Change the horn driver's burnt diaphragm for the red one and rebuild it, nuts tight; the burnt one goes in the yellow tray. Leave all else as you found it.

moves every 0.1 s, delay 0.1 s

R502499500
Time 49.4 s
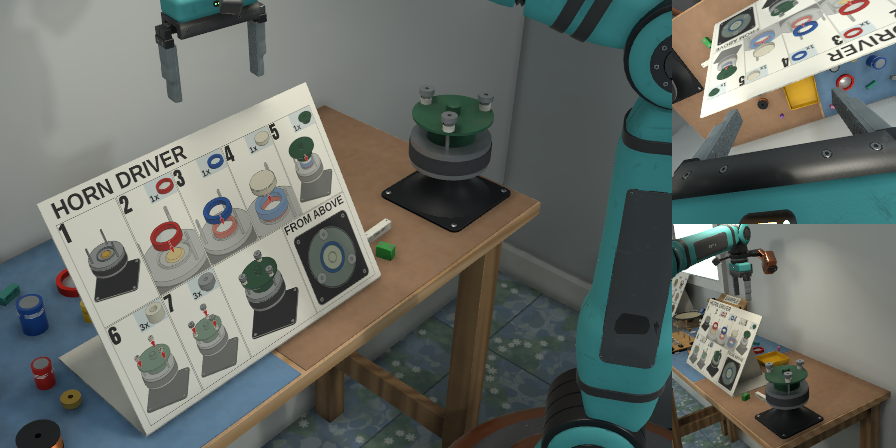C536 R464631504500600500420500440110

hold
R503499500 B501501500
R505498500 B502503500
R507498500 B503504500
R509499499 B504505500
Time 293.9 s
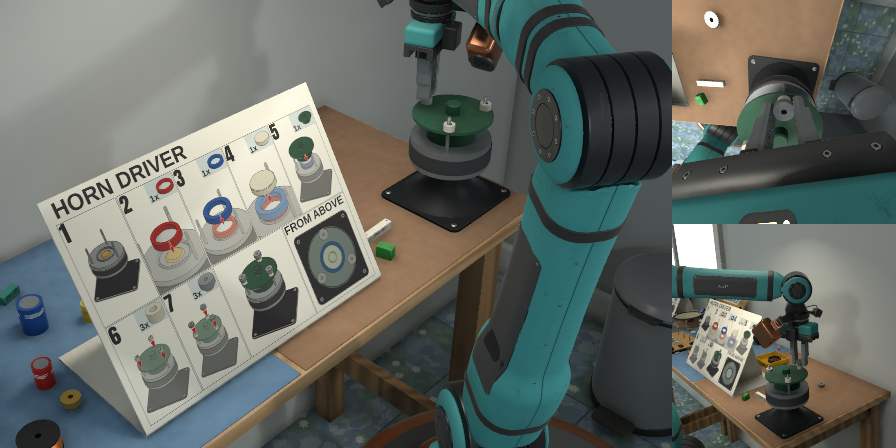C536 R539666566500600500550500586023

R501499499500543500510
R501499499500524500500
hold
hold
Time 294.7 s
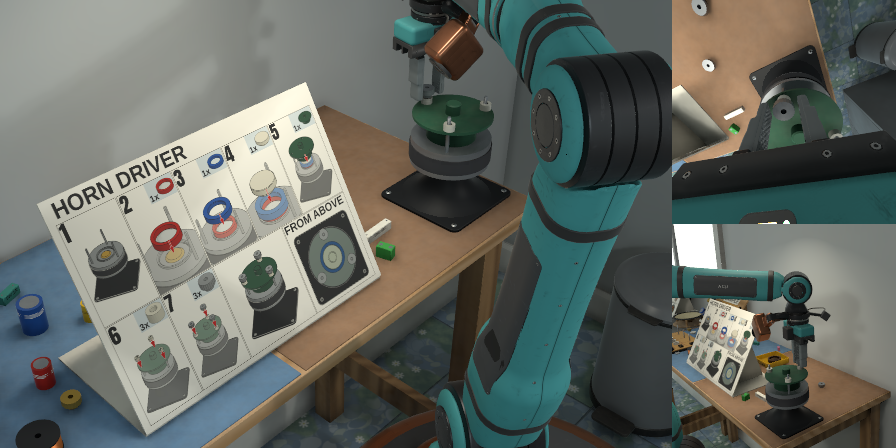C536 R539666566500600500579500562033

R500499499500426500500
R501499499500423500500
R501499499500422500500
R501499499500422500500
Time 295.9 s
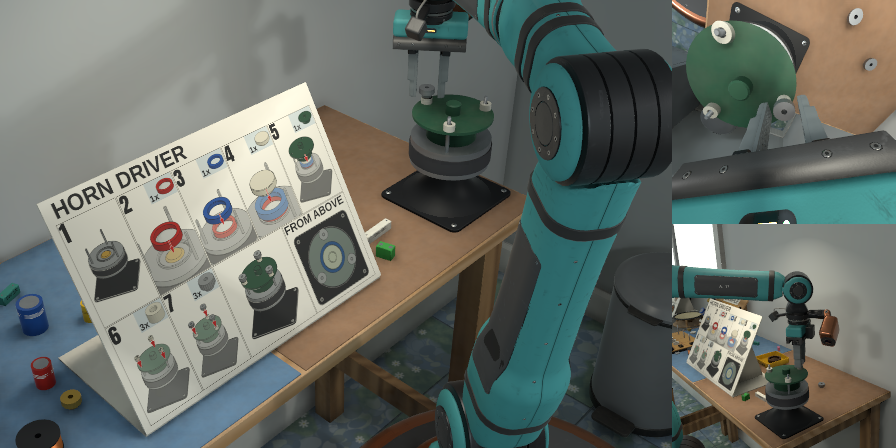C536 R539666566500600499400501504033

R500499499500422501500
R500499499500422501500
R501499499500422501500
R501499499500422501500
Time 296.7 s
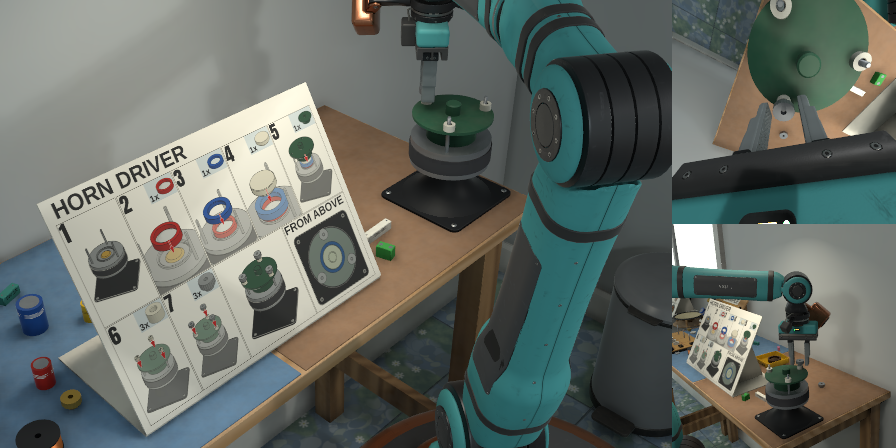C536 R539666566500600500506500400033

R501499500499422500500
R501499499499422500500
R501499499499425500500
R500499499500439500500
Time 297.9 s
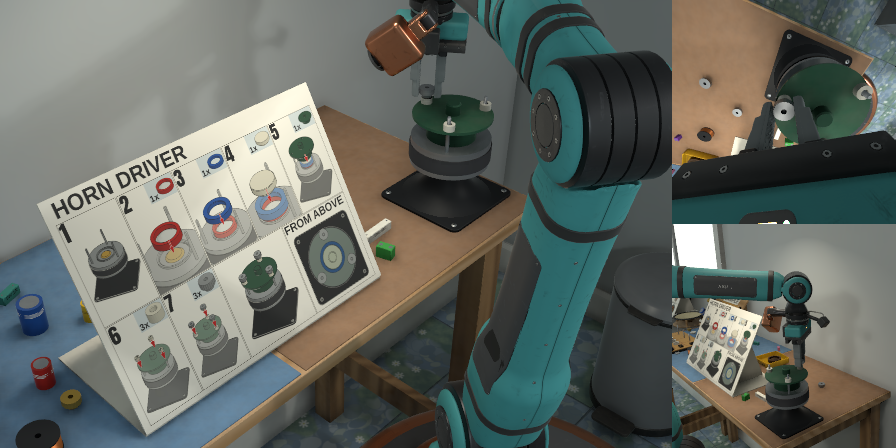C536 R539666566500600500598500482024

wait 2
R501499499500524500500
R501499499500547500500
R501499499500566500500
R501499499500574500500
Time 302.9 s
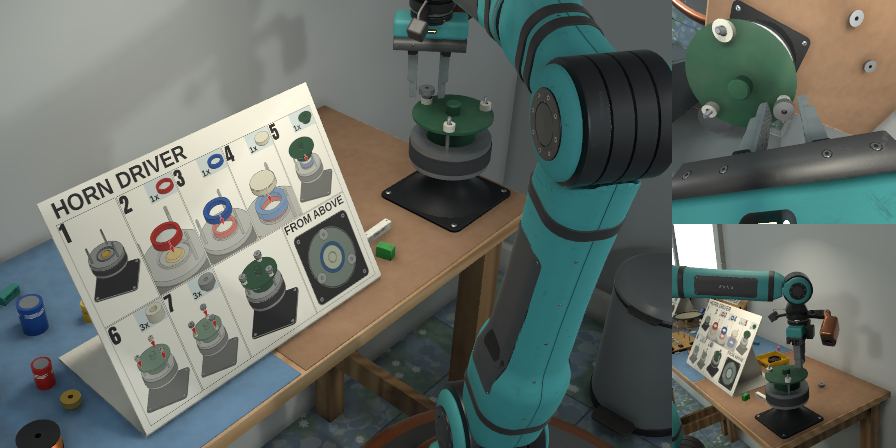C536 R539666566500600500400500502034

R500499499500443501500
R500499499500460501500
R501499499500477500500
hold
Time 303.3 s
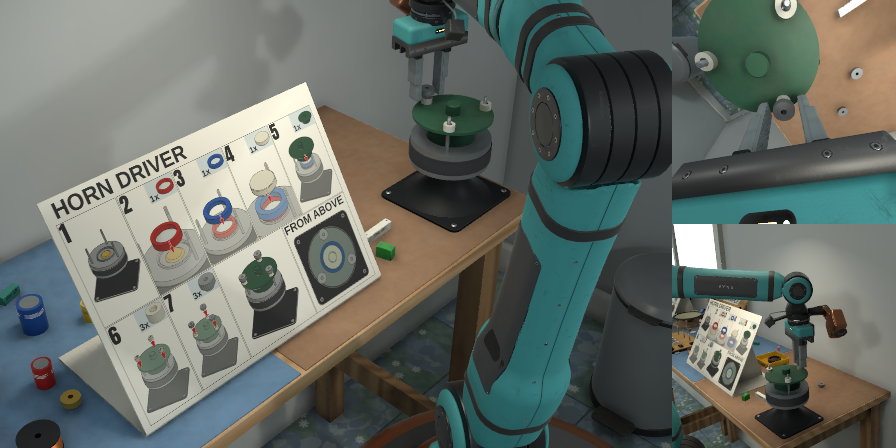C536 R539666566500600500416500446034

hold
R500499499500499500479
hold
hold
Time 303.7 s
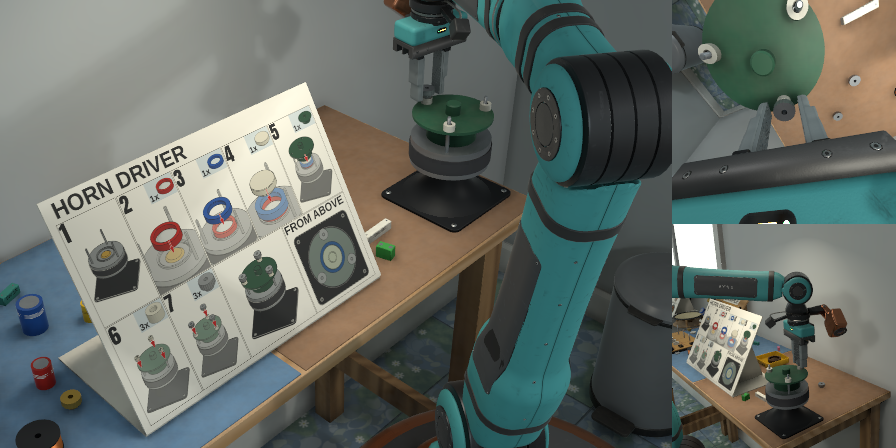C536 R539666566500600500419500441025

hold
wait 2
R500499499500522500500
R500499500501543500500
R500499500501562500500
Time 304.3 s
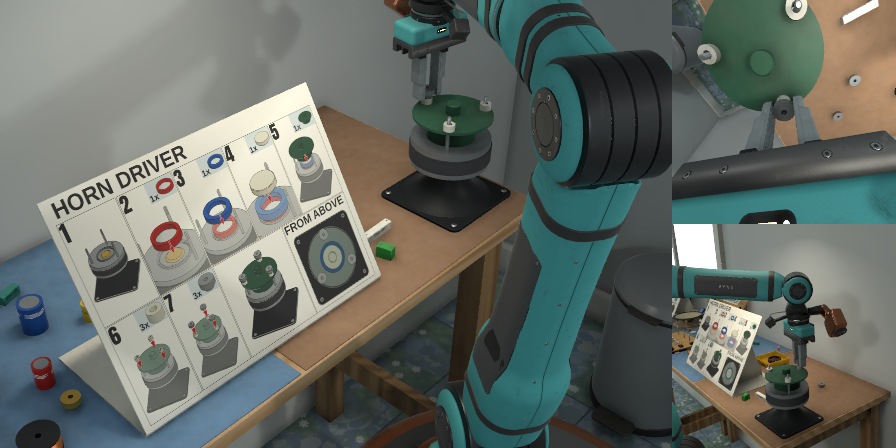C536 R539666566500600500417500444024

R501499500501569500500
R501499500501571500500
R501499500501572500500
R501499500501573500500
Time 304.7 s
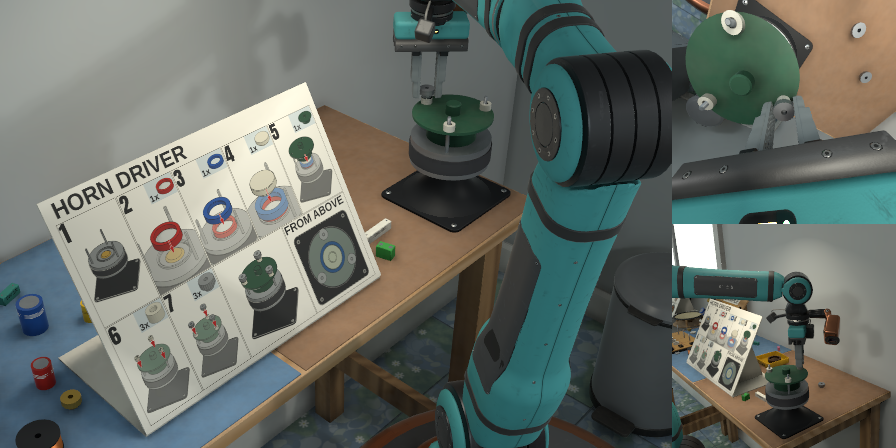C536 R539666566500600500400500509024

R501499500500573500500
R501499500500573500500
R501499499500573500500
R501499499500573500500
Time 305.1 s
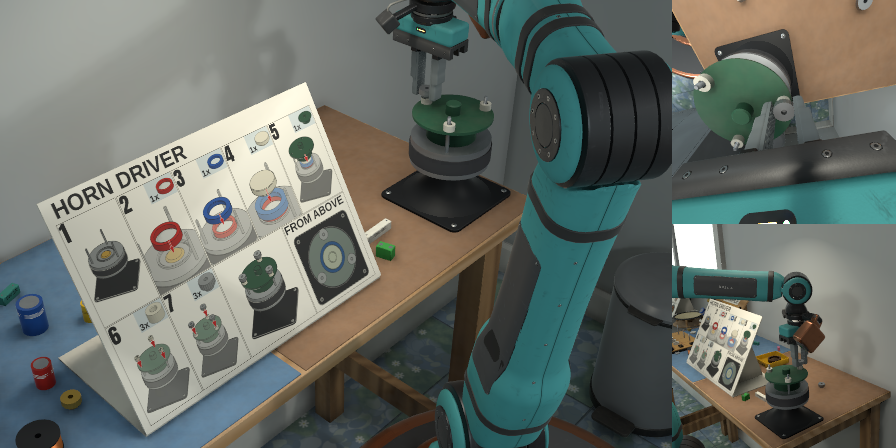C536 R539666566500600500435500576024

R501499499500573500500
R501499499500573500500
R501499499500573500500
R501499499500573500500
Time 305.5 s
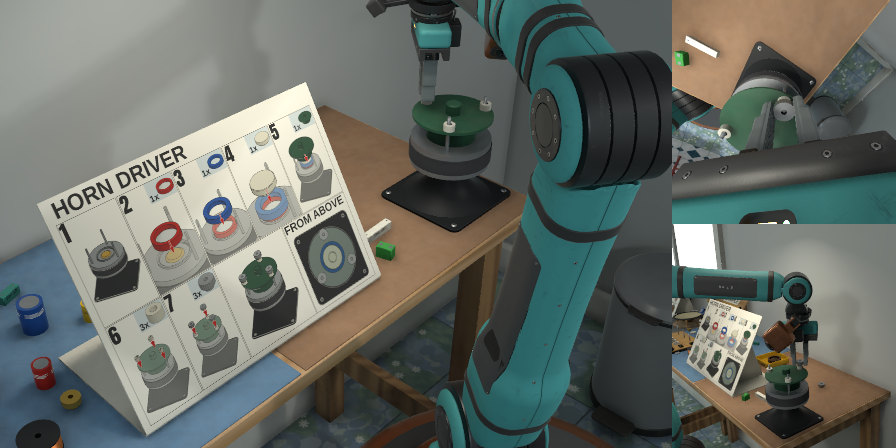C536 R539666566500600500517500599024

R501499499500570500500
R501499499500557500500
R501499499500540500500
R501499499500523500500
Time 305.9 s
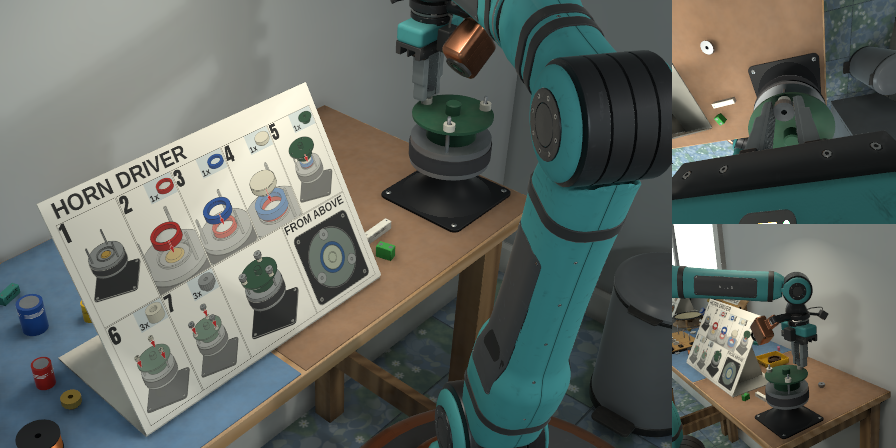C536 R539667566500600500573500569024

hold
hold
hold
hold
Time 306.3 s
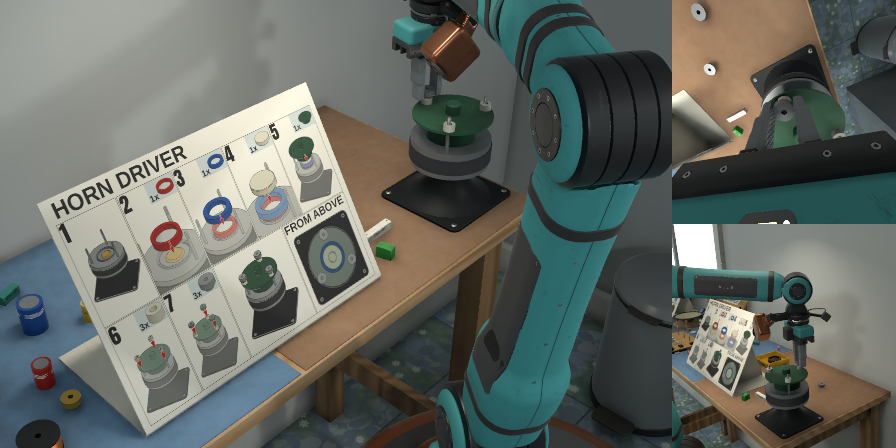C536 R539667566500600500585500553024

hold
R501499499500500500512
hold
hold
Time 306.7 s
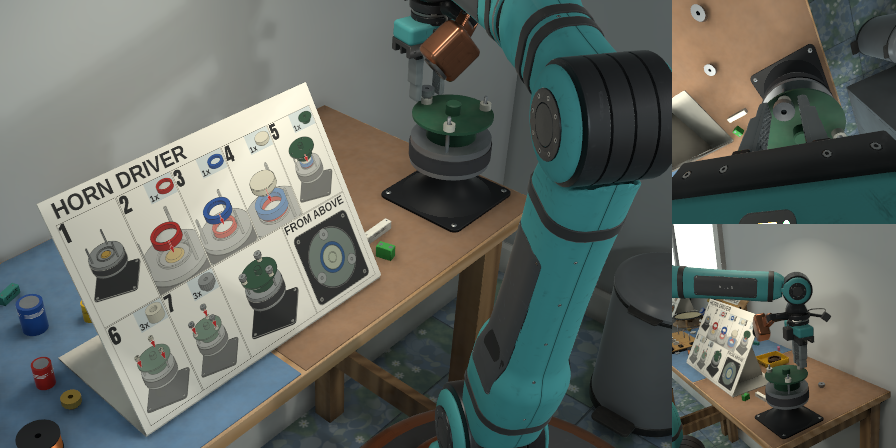C536 R539667566500600500585500552036

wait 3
R500490499
R500482499500499500500
R499476498500496500500
R496475497500490500500
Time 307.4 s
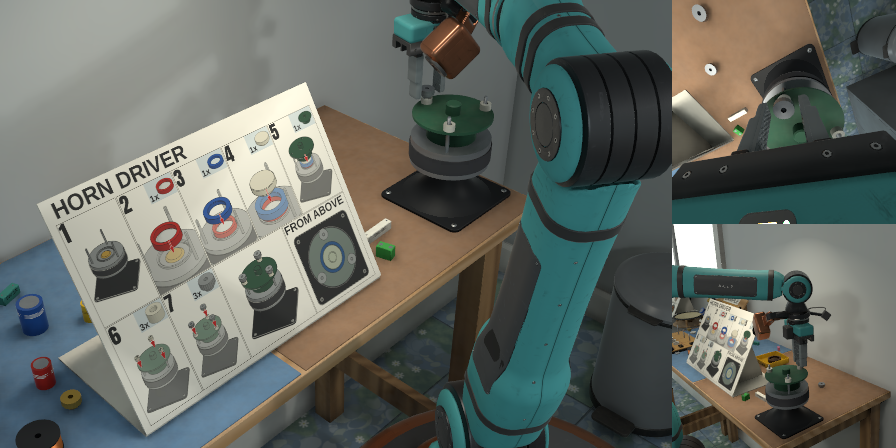C536 R539665566500600500585500553036

R490482496500477500500
R484489494500463500500
R477495492500448500500
R473498491500438500500
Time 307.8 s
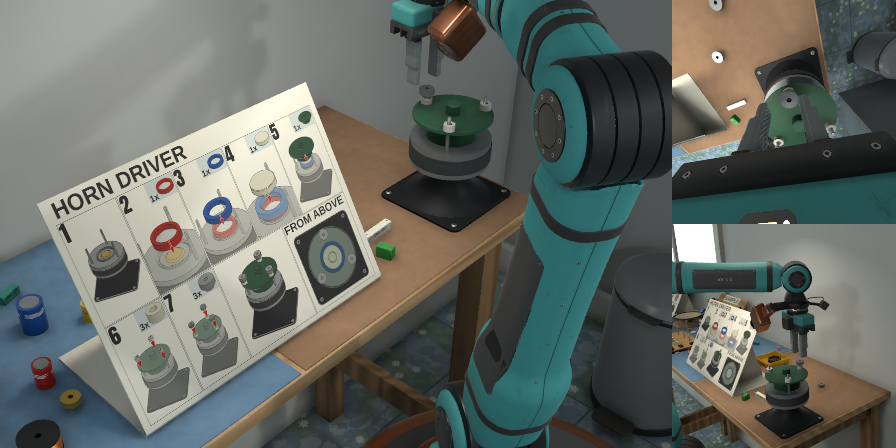C536 R536659565500600500573500568036

R470498490500432500500
R469499490500429500500
R469499489500428500500
R469500489500428500500
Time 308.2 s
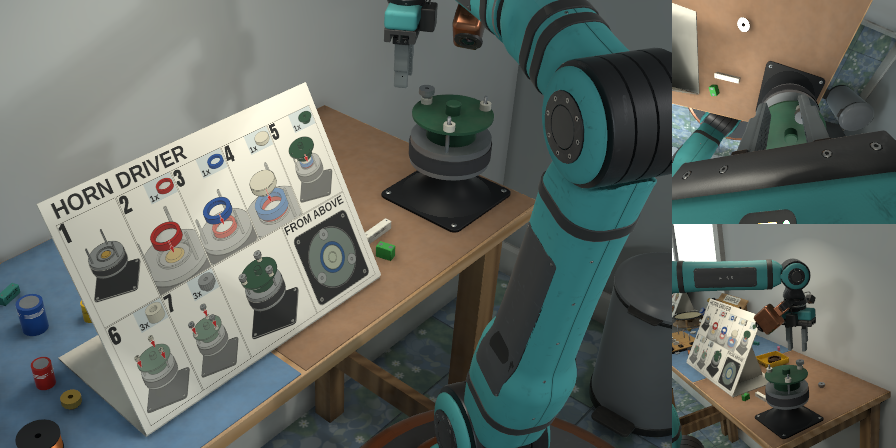C536 R528658563500600500514500599036

R469505489500428501500
R469513489500429501500
R469531490500429501500
R469548489500428501500
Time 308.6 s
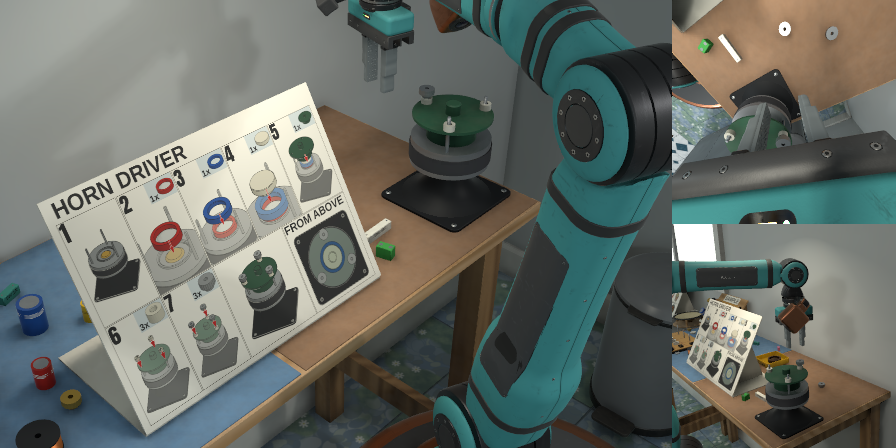C536 R518660560500600500441500581036

R469565489500428501500
R469575489500429501500
R471579489500433501500
R473576490500439501500
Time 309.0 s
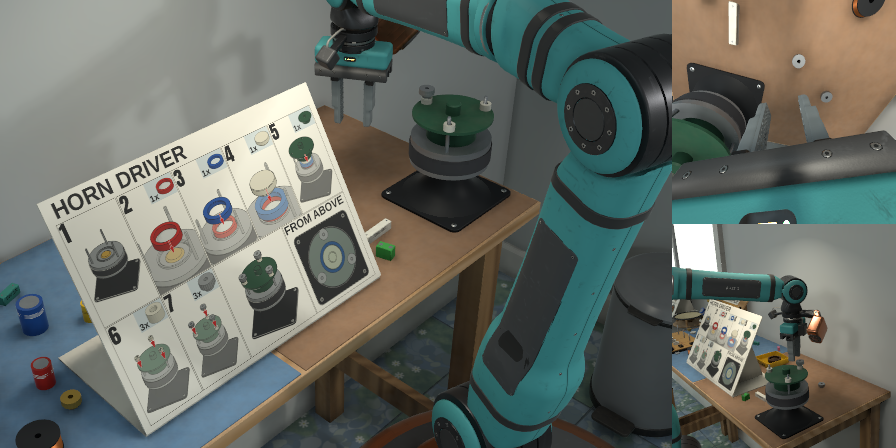C536 R508677557500600499402500517036

R480563492500453501500
R486547494501467501500
R493529497501482501500
hold
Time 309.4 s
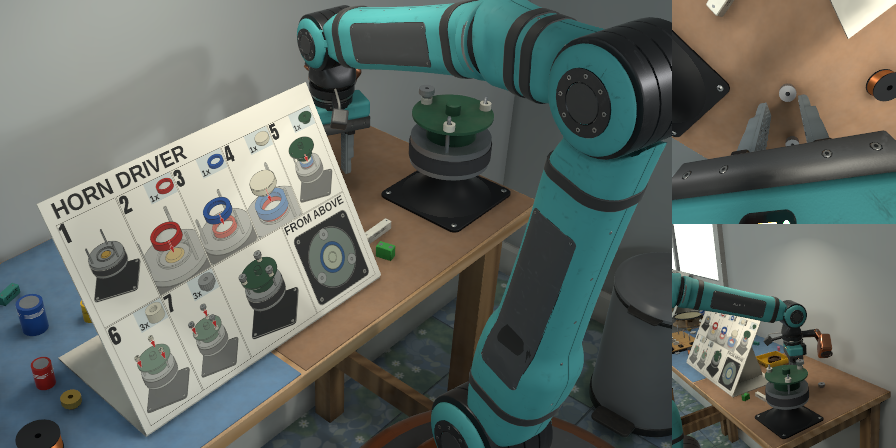C536 R500699555500600500409500459036

hold
hold
hold
R501499499500500500500
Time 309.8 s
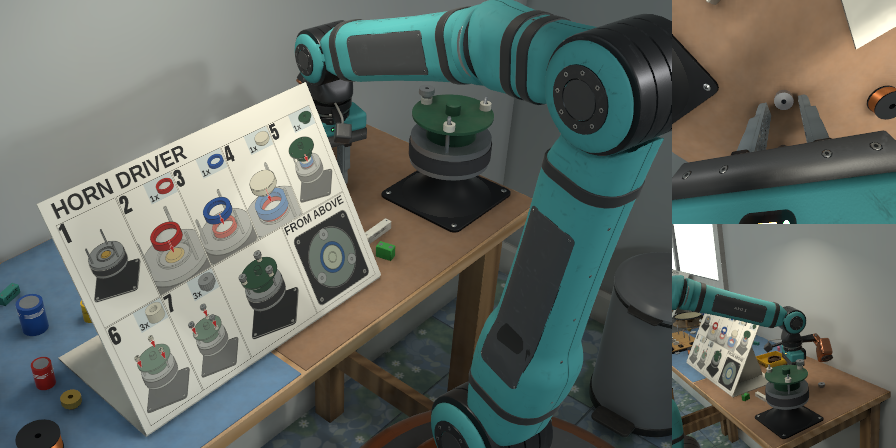C536 R500702555500600500411500455036

R501500499
R500504499
R500509499
R500514499
R501515499
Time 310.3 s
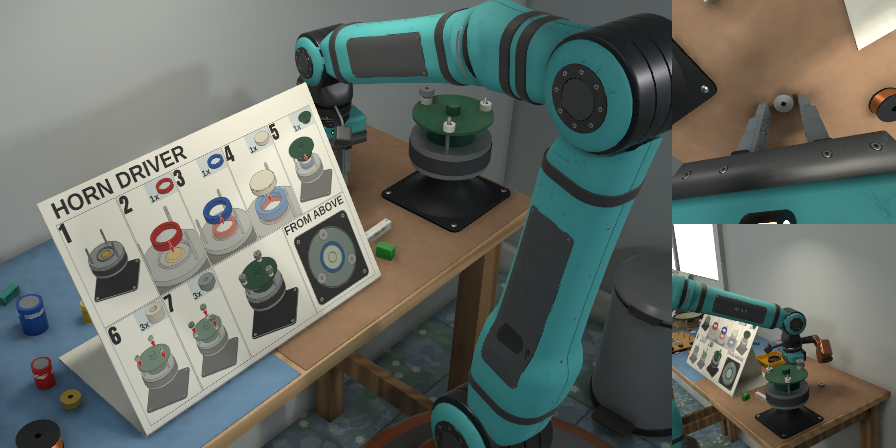C536 R500704555500600500411500455036

R501512499
hold
R500503500
R500501500
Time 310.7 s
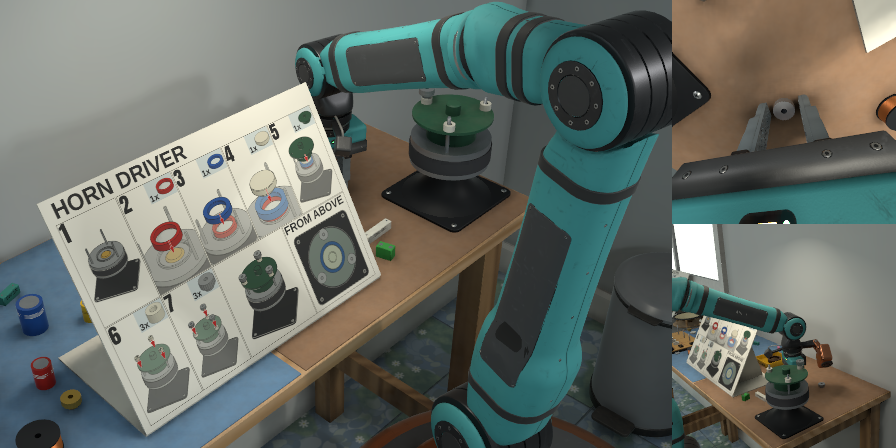C536 R500707554500600500411500455036

hold
R500499499500500500477
hold
hold
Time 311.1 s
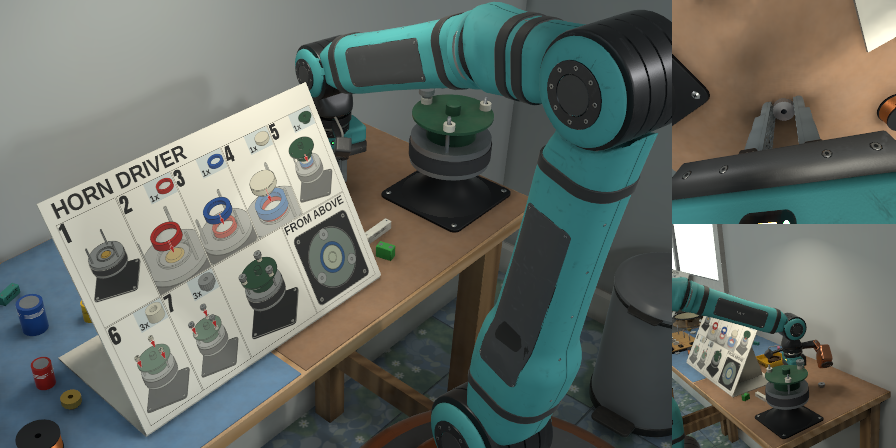C536 R500707555500600500411500455024

hold
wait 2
R501490500
R501478500
R501458500500499500500
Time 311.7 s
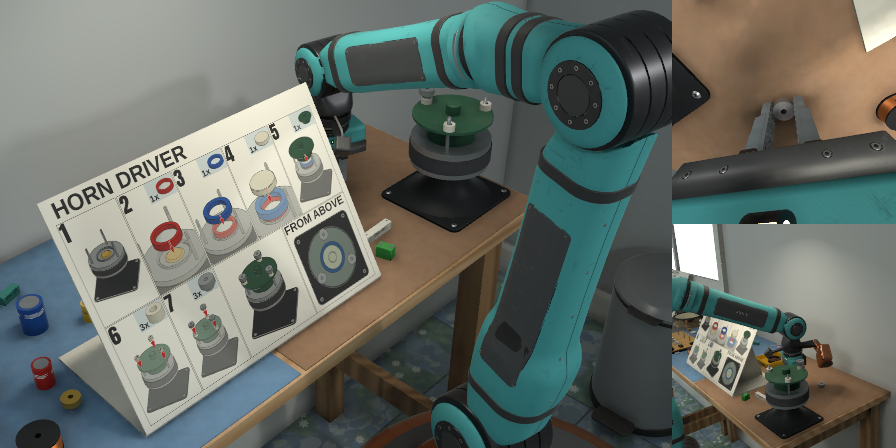C536 R500706555500600500411500455024

R503441499500497500500
R511426500500489500500
R522418501500478500500
R536418503500463500500
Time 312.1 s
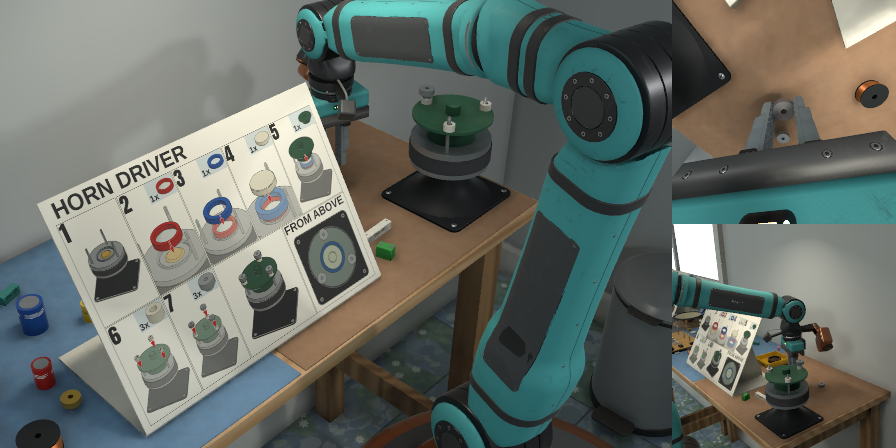C536 R501689555500600500413500450024

R547420504500452500500
R554431504499444499500
R558443505500440499500
R559458505500439499500
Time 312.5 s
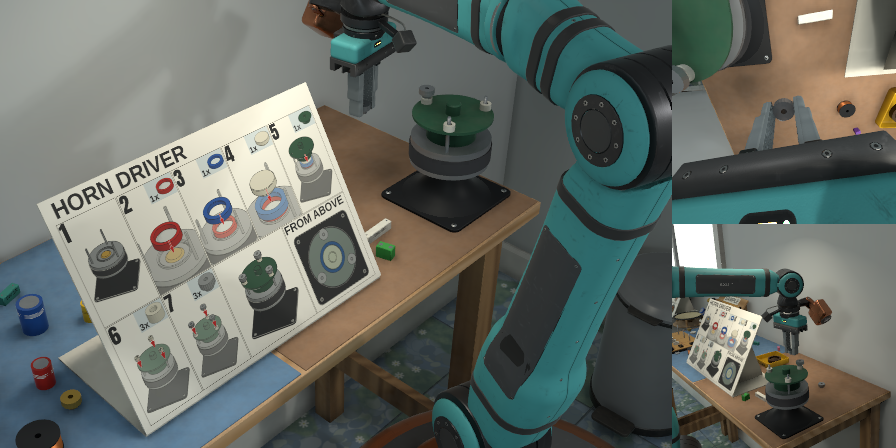C536 R517663556500600500455500411024

R559473505500440499500
R558486504499440499500
R557494505499441499500
R557498505499441499500
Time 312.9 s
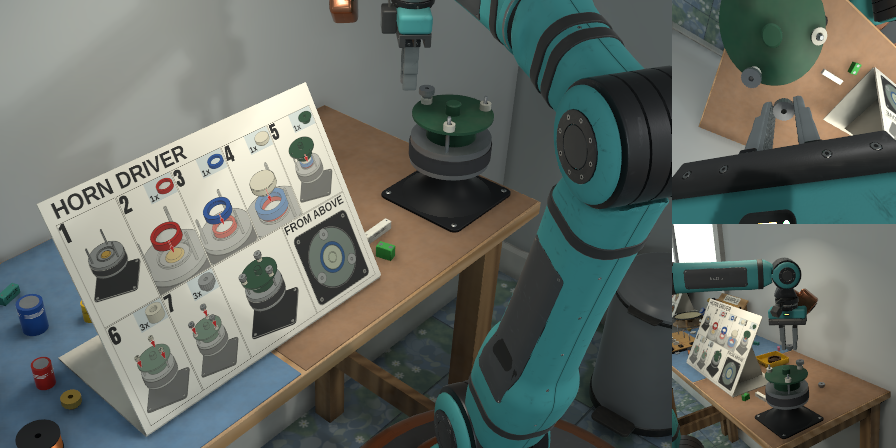C536 R535657558499600500517500401024

R557500505500441499500
R557503505500441499500
R556506505500442499500
R549512504500450499500
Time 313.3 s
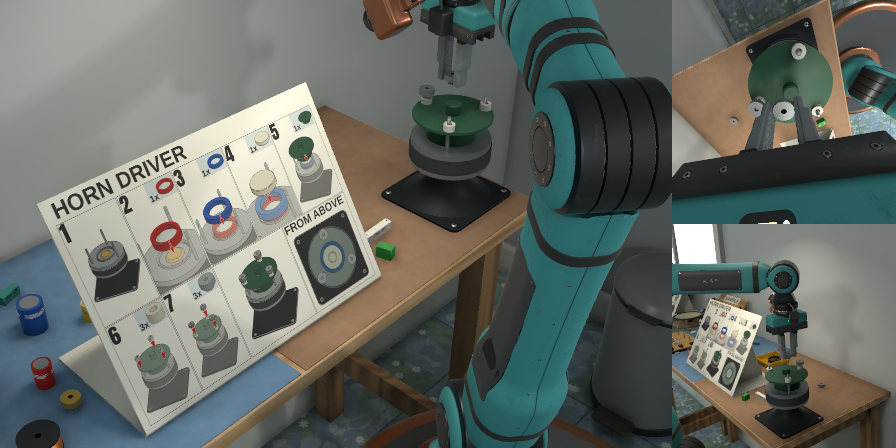C536 R549657559499600500566500425024

R539517503500461499500
R525515501500475499500
hold
hold
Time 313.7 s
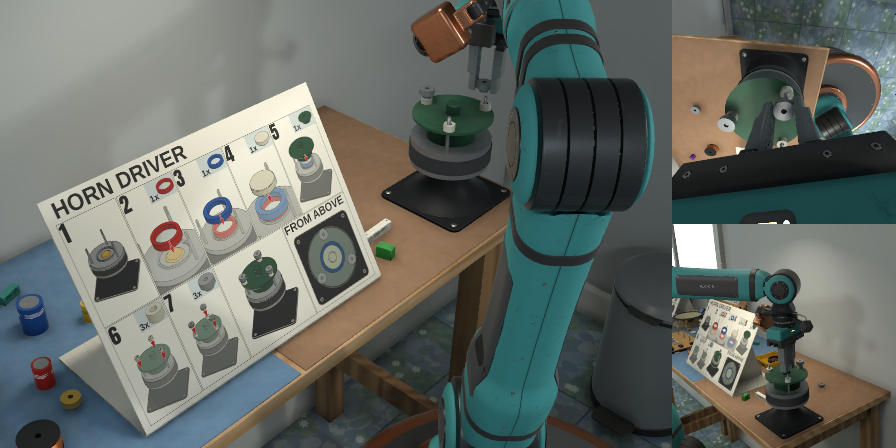C536 R561662560500600500591500458024

hold
hold
hold
R501501500
R501503500
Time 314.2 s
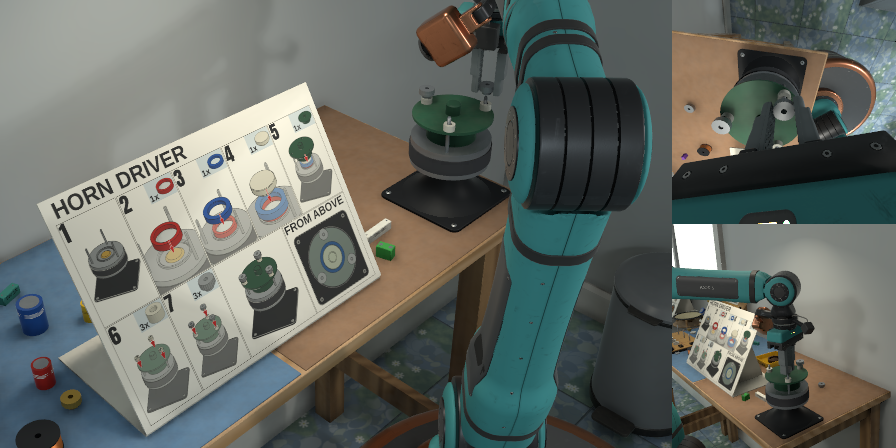C536 R561662560500600500592500460024

R501508500
R500511499
R500510499
hold
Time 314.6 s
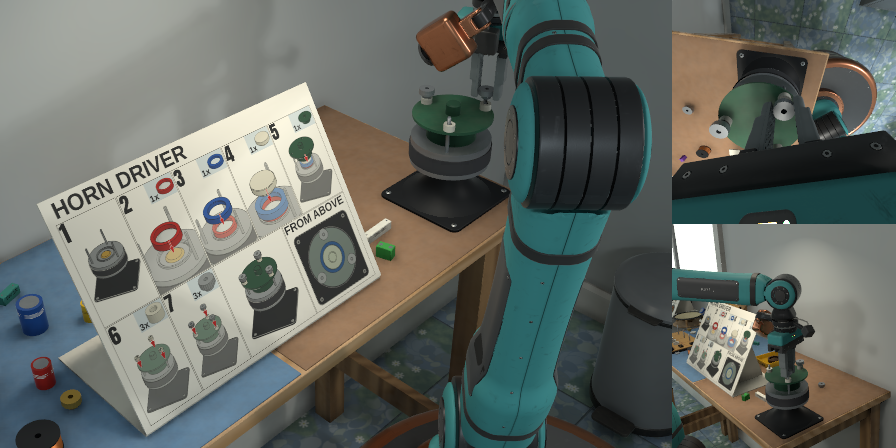C536 R561665560500600500592500460024

hold
hold
R501500499500523500500
R501500499500546500500
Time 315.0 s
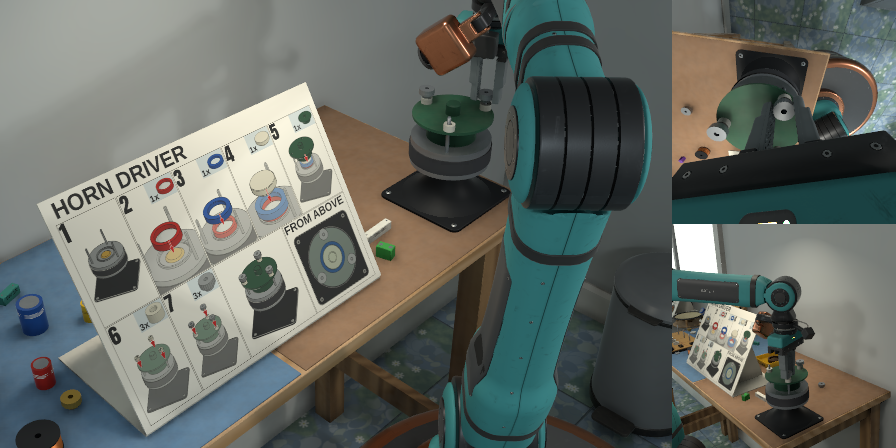C536 R561665560500600500591500459024

R501500499500566500500
R501500499500575500500
R501500499500578500500
R501500499500579500500
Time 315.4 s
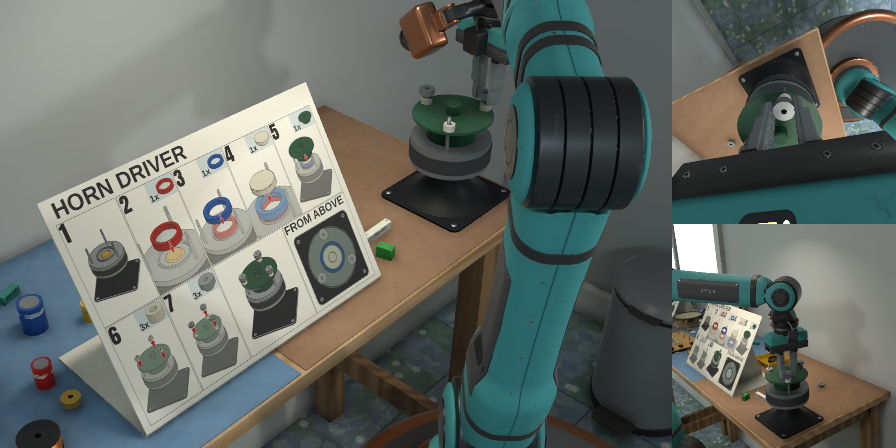C536 R561665560500600500548500412024

R501500499501579500500
R501500499500579500500
R501500499500579500500
R501500499500579499500
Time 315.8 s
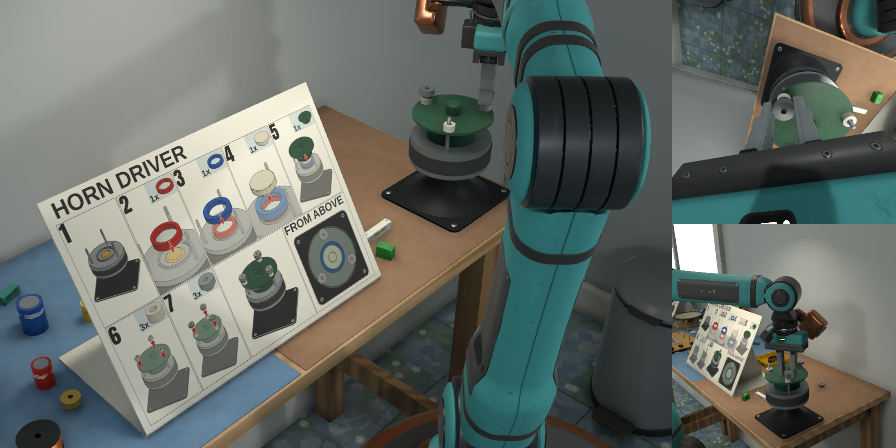C536 R561665560500600500467499406024

R501500499500579499500
R501500499500579499500
R501500499500579499500
R501500499500579499500
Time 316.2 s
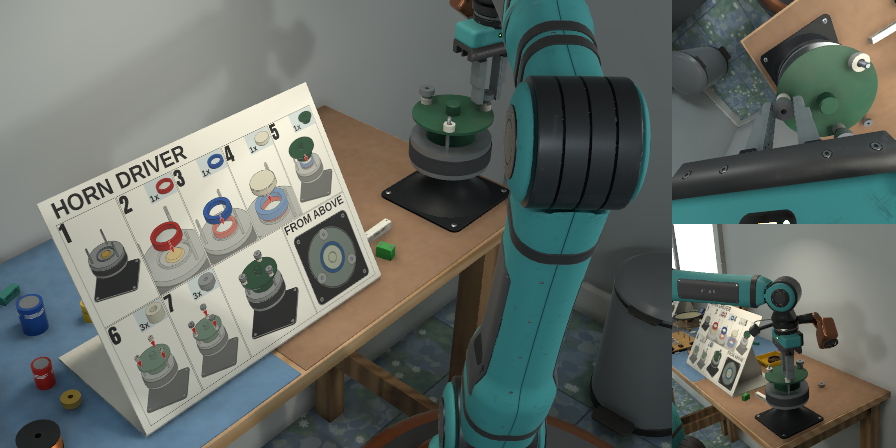C536 R561666560499600500408499461024

R501500499500579499500
R501500499500579499500
R501500499500579499500
R501500499500579499500
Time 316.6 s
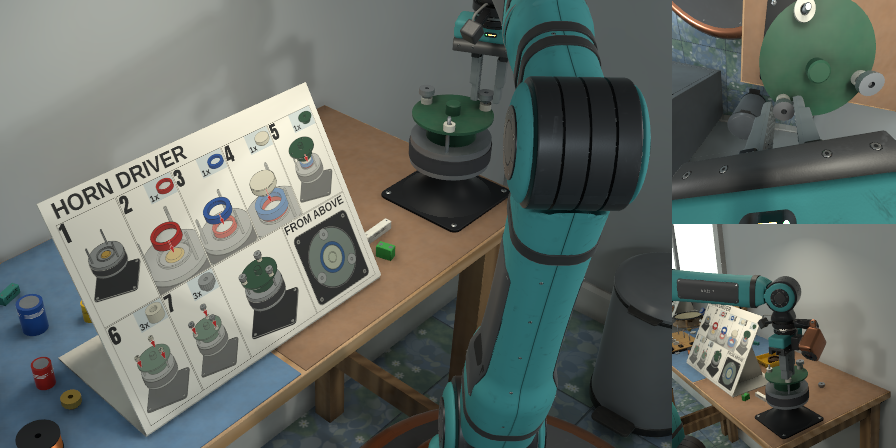C536 R561666560499600500410499543024

R501500499500579500500
R501500499500579500500
R501500499500579500500
R501500499500578500500
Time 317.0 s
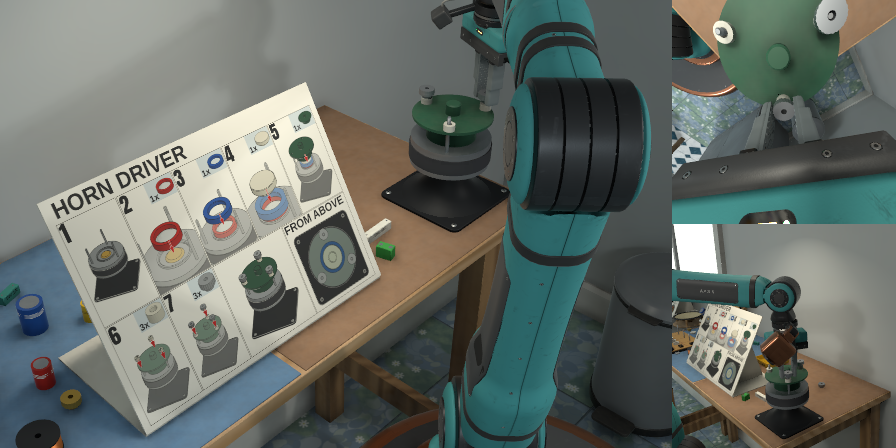C536 R561666560500600501472499596024

R501500499500578500500
R501500499500578500500
R501500499500579500500
R501500499500576500500
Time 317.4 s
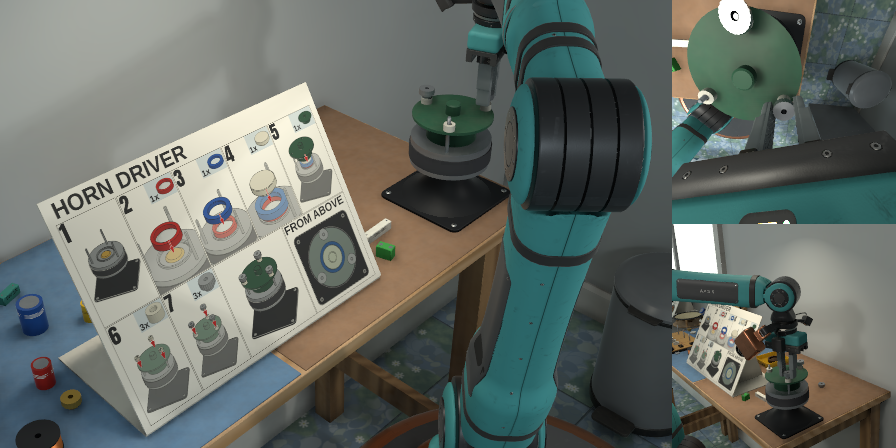C536 R561666560500600501560499580024

R501500499500561500500
R501500499500543500510
R501500499500524500500
R501500499500512500500
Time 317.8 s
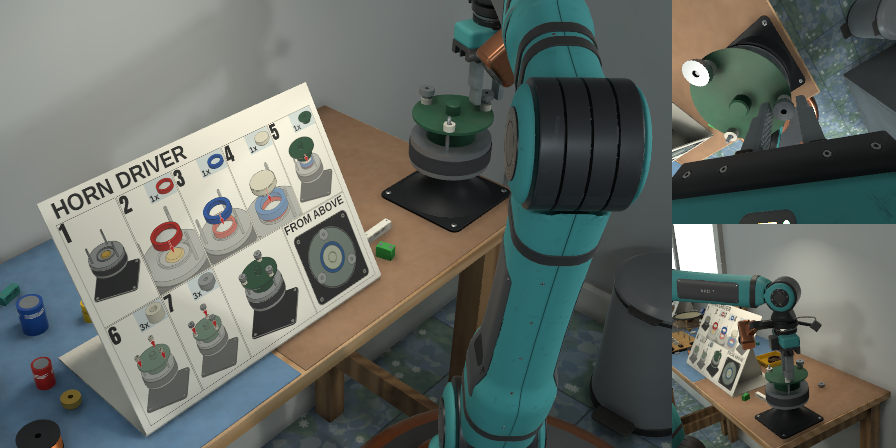C536 R562666560500600500593500536034

hold
R500499499500498500500
R500499499500477500500
R500499499500454500500
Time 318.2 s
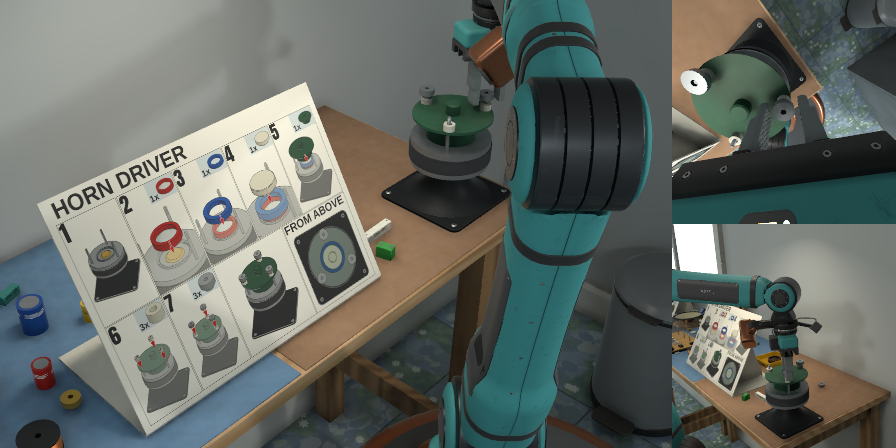C536 R562666560500600500594500534034

R500499499500435500500
R501499499500426500500
R501499499500423500500
R501499499500422500500
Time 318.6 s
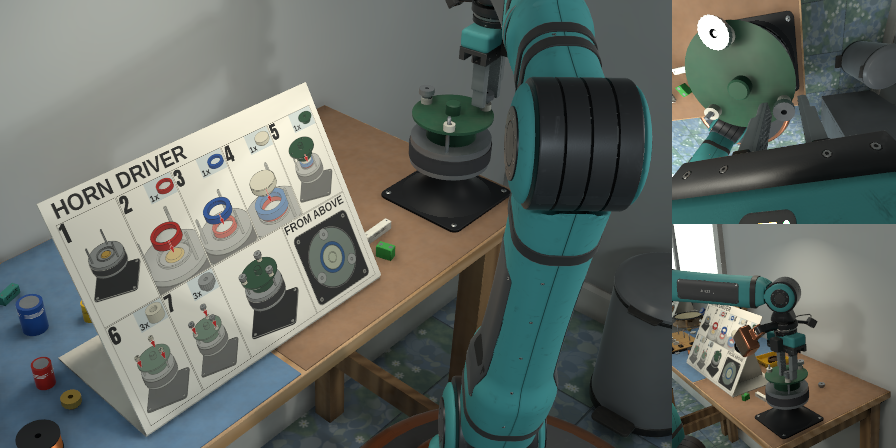C536 R562666560500600500554500584034

R500499499500422500500
R500499499500422500500
R500498499500422500500
R501498499500422500500
